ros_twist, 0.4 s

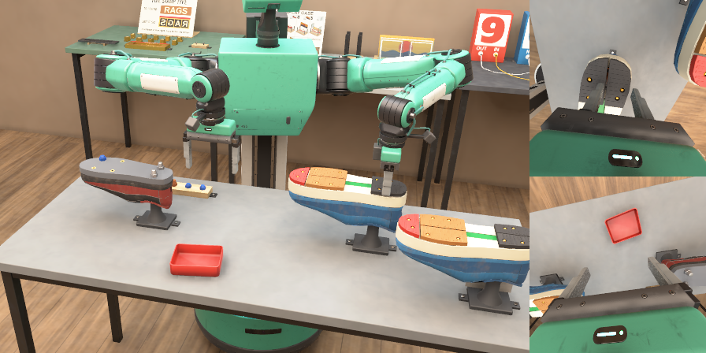R 652 -154 283, 1 -1 -100, -24 -97 0, 110. L 621 305 212, 0 0 -100, 97 -25 -1, 52. Base. Camera 1942 -64 907, -89 3 -45, 2 100 2

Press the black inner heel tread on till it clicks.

right_twist: {linear: {x: 0.000, y: 0.000, z: 0.000}, angular: {x: 0.00, y: 0.00, z: 0.00}}
right_gripper: {position: 0.110}
left_twist: {linear: {x: 0.002, y: 0.002, z: 0.029}, angular: {x: 0.00, y: 0.00, z: 0.00}}
left_gripper: {position: 0.015}
cmd_vel: {linear: {x: 0.000, y: 0.000}, angular: {z: 0.000}}
